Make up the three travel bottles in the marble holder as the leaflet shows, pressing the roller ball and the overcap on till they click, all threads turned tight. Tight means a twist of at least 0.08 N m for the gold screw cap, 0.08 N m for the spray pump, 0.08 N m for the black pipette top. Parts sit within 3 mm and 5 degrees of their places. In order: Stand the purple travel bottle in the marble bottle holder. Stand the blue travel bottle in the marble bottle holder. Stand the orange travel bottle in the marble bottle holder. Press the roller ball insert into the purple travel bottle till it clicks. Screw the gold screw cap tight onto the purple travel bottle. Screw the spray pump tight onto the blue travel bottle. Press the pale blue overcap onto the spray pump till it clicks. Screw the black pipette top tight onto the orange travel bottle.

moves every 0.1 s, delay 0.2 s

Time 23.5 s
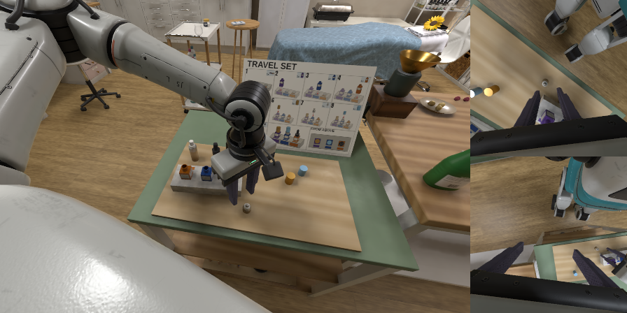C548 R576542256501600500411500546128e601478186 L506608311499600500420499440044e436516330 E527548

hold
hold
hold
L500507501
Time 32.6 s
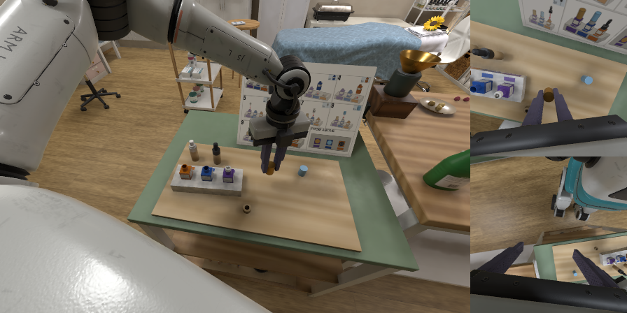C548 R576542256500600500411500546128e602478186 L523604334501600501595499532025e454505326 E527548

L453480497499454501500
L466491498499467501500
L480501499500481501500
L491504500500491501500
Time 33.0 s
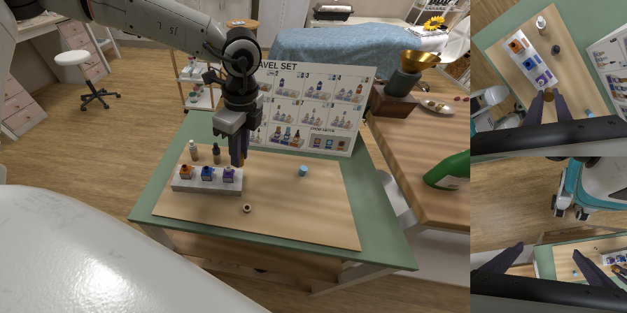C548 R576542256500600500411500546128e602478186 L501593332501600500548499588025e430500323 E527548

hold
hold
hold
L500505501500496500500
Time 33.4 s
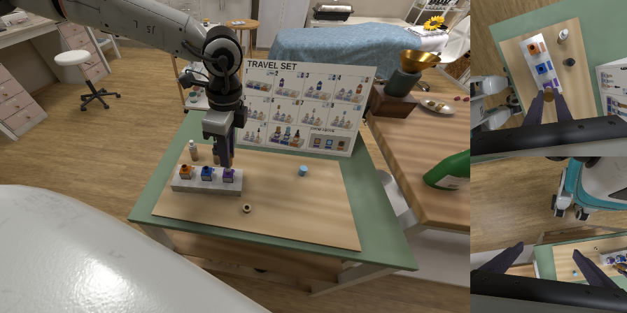C548 R576542256500600500411500546128e602478186 L495594332500600500532500595025e426500322 E527548

L500511501500492500500
L500515500500490500500
L500516500500491500505
L500514500500494500500
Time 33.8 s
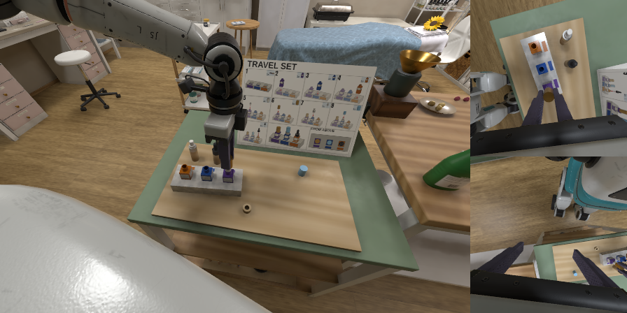C548 R576542256500600500411500546128e602478186 L496597332500600500524500597025e426501322 E527548

L500510500500502500500
L500506500500524500500e496513505
L500502500500546500500e492518506
L500502501500556500500
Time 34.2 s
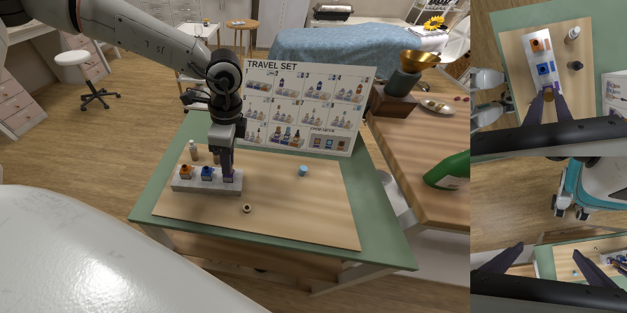C548 R576542256500600500411500546128e602478186 L496602332500600500524500597025e428503324 E527548

L500502501500559500500
L500502500500559500500
L500502500500559500500e499507502
L500502500500559500500
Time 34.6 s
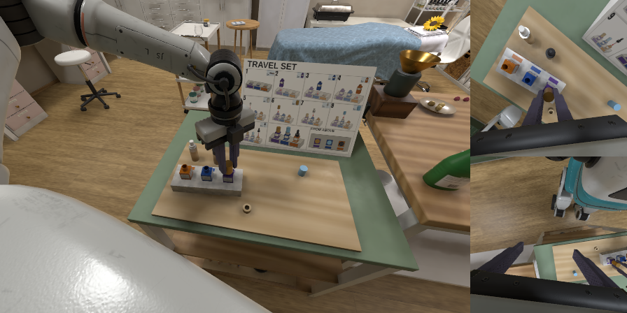C548 R576542256500600500411500546128e602478186 L496602332500600500588500548025e426509326 E527548

L500502500500559500500
L500502500500559500500e498506501
L500502500500559500500
L500502500500559500500
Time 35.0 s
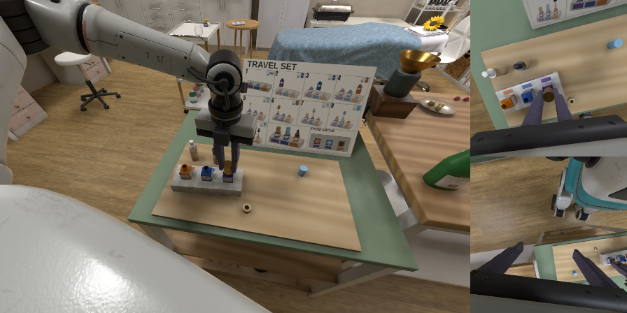C548 R576542256500600500411500546128e602478186 L496602332500600500593500463025e425512327 E527548

L500501500500559500500e498504501
L500501500500559500500
L500501500500559500500
L500501500500558500500
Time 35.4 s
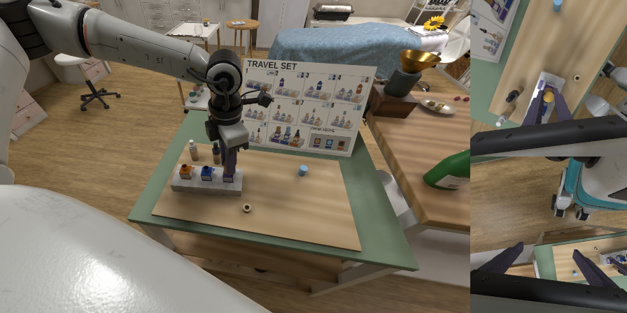C548 R576542256500600500411500546128e602478186 L496602332500600500530500405025e424514327 E527548

L500501500500558500500e499504501
L500501500500558500500
L500501500500558500500
L499501500500558500500e499503500
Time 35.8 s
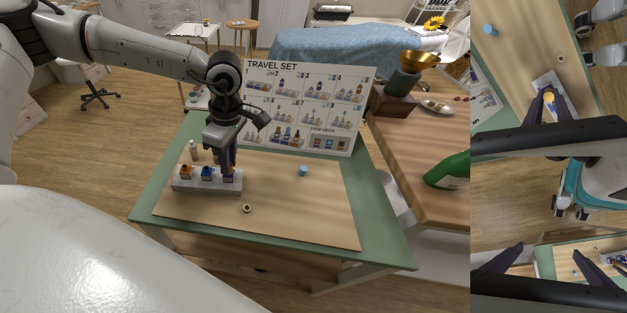C548 R576542256500600500411500546128e602478186 L496603332500600500445500416025e423517327 E527548

L499501500500559500500
L499501500500559500500
L500501500500558500500
L500501500500558500500e502503501
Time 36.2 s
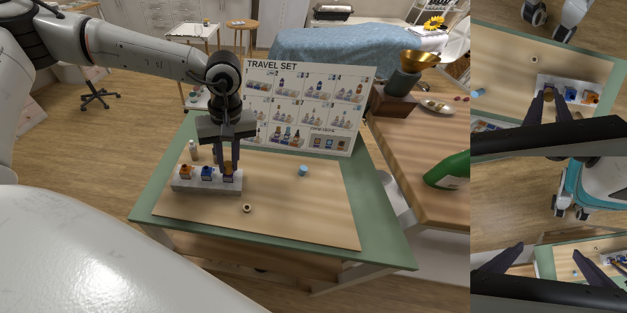C548 R576542256500600500411500546128e602478186 L496603332500600500401500489025e422518328 E527548

L500501501500558500500
L499501501500558500500
L499501501500555500511e500502500
L500501500500538500500
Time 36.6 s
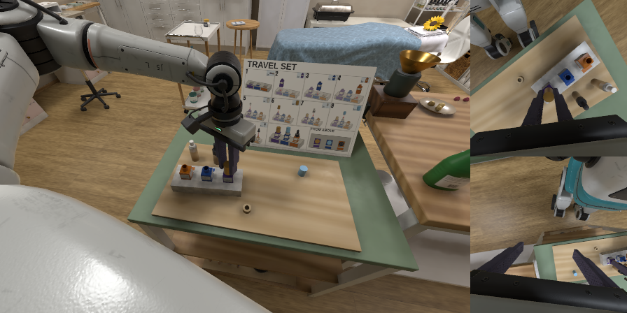C548 R576542256500600500411500546128e602478186 L496603332500600500428500570025e422520328 E527548

hold
L500500500500482500500
L500500500500454500500
L500500500500442500500e502494499
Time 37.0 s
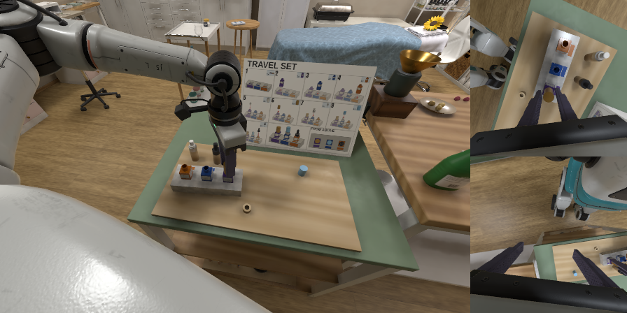C548 R576542256500600500411500546128e602478186 L495603332500600500462500592036e422521328 E527548

L500500500500441500500
L500499501500441500500
L500500500500441500500
L500500500500440500500e503496500
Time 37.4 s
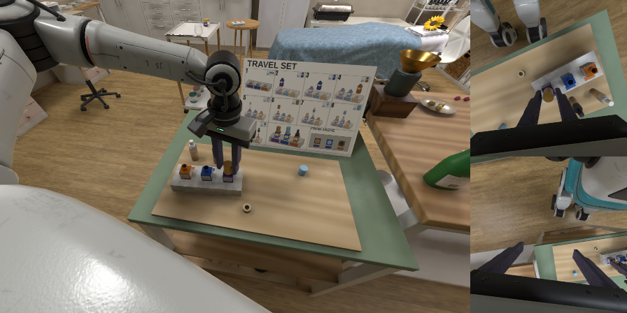C548 R576542256500600500411500546128e602478186 L495603332500600500405500532036e422519328 E527548

L501500500500440500500
L501500501500441500500
L500500500500441500500e501495499
L499500500500441500500
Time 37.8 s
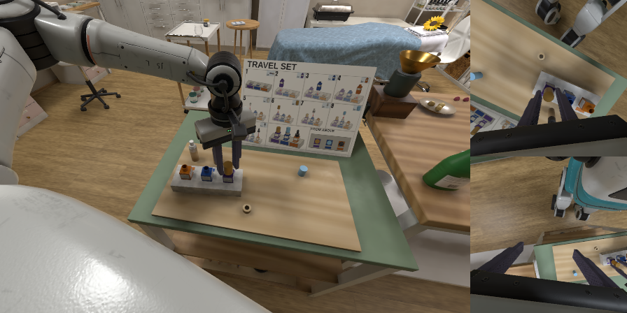C548 R576542256500600500411500546128e602478186 L496603332500600500416500446036e423518328 E527548

L500500500500441500500
L501500500500441500500e502494499
L500500500500441500500
L500500500500440500500
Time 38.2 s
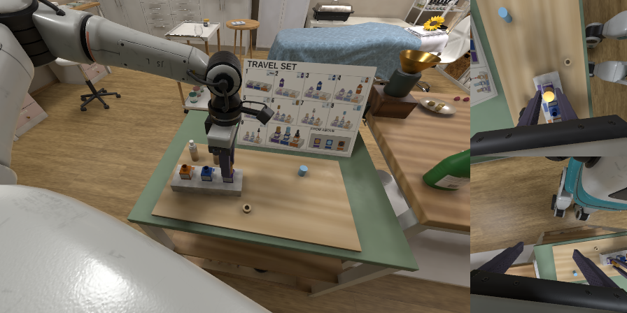C548 R576542256500600500411500546128e602478186 L496603332500600500490500401036e423517327 E527548

L500500500500444500484e502494499
L500500500500462500500
L500500500500481500500
L500500500500493500500
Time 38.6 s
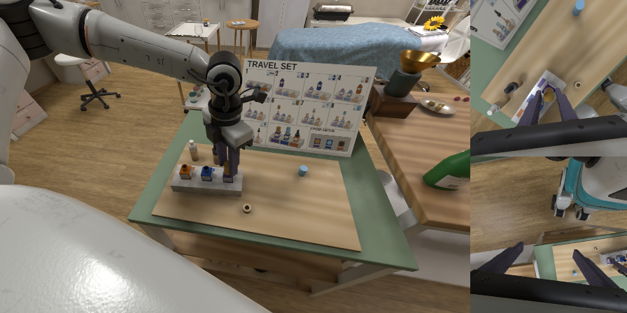C548 R576542256500600500411500546128e602478186 L496603332500600500567500426036e424514327 E527548

hold
hold
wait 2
L500500500500525500500
L500500500500550500500
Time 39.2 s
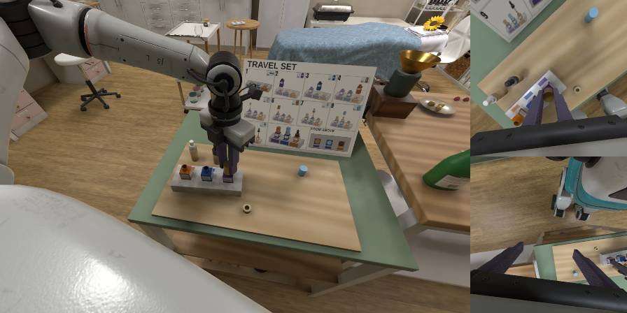C548 R576542256500600500411500546128e602478186 L496603332500600500574500433025e424513327 E527548

L500500500500558500500e499505501
L500500500500559500500
L500500500500559500500e498502500
L500500500500559500500
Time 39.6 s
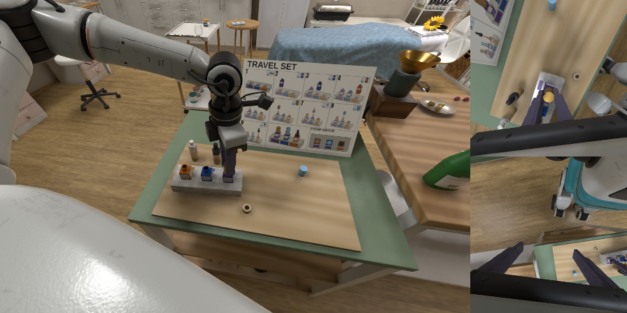C548 R576542256500600500411500546128e602478186 L496603332500600500525500403025e424515327 E527548

L500500500500560500500
L500500500500560500500e498504501
L499500500500559500500
L499500500500559500500
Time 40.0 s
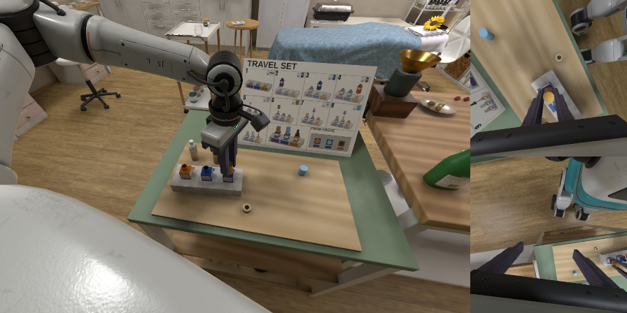C548 R576542256500600500411500546128e602478186 L496603332500600500439500420025e423517328 E527548

L499500500500559500500e499502500
L499500500500559500500
L500500500500560500500
L500500500500560501500e501503501
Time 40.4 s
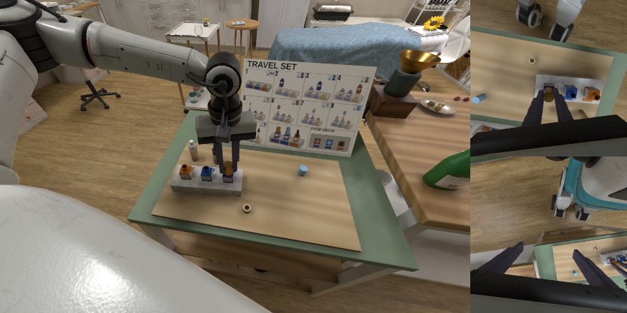C548 R576542256500600500411500546128e602478186 L496603332500600500400500497025e422519328 E527548

L499500500500559501500
L499500500500556500511
L499500500500538500500e500500500
hold
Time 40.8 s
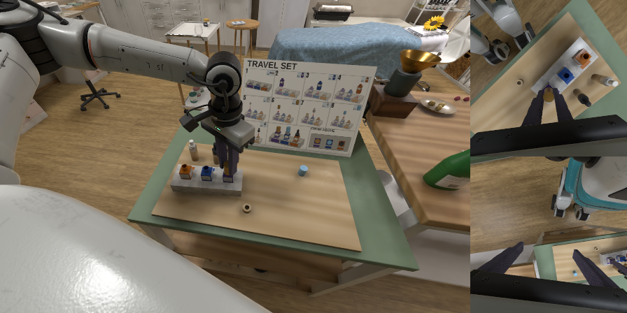C548 R576542256500600500411500546128e602478186 L496603332500600500436500577025e422521328 E527548

L500500500500483501500
L500500500500457500500
L500500500500445500500
L500500499500443500500e502494499
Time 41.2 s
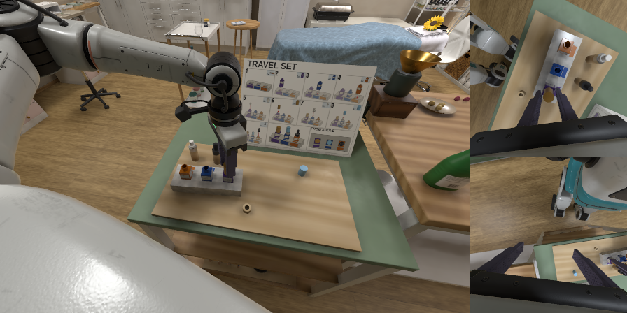C548 R576542256500600500411500546128e602478186 L495603332500600500454500589036e422521328 E527548

L501500500500443500500
L500499500500443500500
L500500500500443500500
L500500500500443500500e503496500
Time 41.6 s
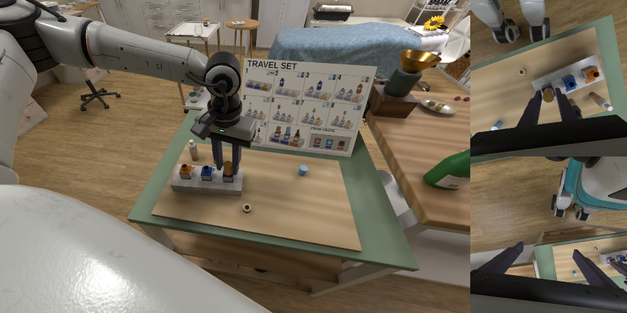C548 R576542256500600500411500546128e602478186 L496603332500600500403500525036e422519328 E527548

L500500500500443500500
L500500500500443500500e502494499
L500500500500443500500
L500500500500443500500
